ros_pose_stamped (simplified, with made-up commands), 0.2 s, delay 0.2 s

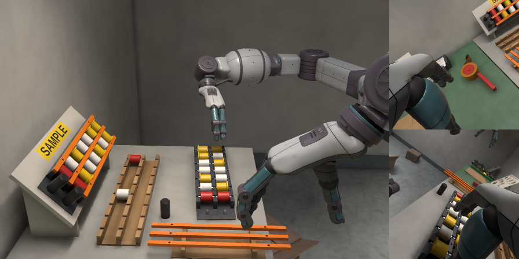R 629 -399 101, -4 24 -97, -14 96 24, 119, tips 22 -12 152, 33 128 154, 9 130 154. L 520 398 335, 0 0 -100, -100 0 0, 119, tips 22 14 152, 30 -130 154, 6 -130 154. Base. Camera 654 929 726, 4 -91 -42, -100 -4 0
right_pose: {position: {x: 0.6287, y: -0.3993, z: 0.1009}, orientation: {x: 0.070, y: -0.990, z: -0.122, w: 0.011}}
right_gripper: {position: 0.1190}
right_thumb: {thumb_x: 0.0218, thumb_y: -0.0119, thumb_z: 0.1521}
right_index: {index_x: 0.0333, index_y: 0.1283, index_z: 0.1540}
right_middle: {middle_x: 0.0091, middle_y: 0.1298, middle_z: 0.1544}
left_pose: {position: {x: 0.5202, y: 0.3979, z: 0.3347}, orientation: {x: 0.707, y: -0.707, z: 0.000, w: 0.001}}
left_gripper: {position: 0.1190}
left_thumb: {thumb_x: 0.0215, thumb_y: 0.0136, thumb_z: 0.1519}
left_index: {index_x: 0.0299, index_y: -0.1296, index_z: 0.1536}
left_middle: {middle_x: 0.0058, middle_y: -0.1301, middle_z: 0.1545}
base: {forward: 0.0000, left: 0.0000, turn_left: 0.000}

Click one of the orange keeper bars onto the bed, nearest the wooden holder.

right_pose: {position: {x: 0.6316, y: -0.3400, z: 0.0996}, orientation: {x: 0.059, y: -0.993, z: -0.107, w: 0.008}}
right_gripper: {position: 0.0848}
right_thumb: {thumb_x: 0.0209, thumb_y: 0.0089, thumb_z: 0.1530}
right_index: {index_x: 0.0332, index_y: 0.1103, index_z: 0.1548}
right_middle: {middle_x: 0.0091, middle_y: 0.1126, middle_z: 0.1544}
left_pose: {position: {x: 0.5202, y: 0.3980, z: 0.3346}, orientation: {x: 0.707, y: -0.707, z: 0.000, w: 0.001}}
base: {forward: 0.0001, left: -0.0001, turn_left: 0.000}
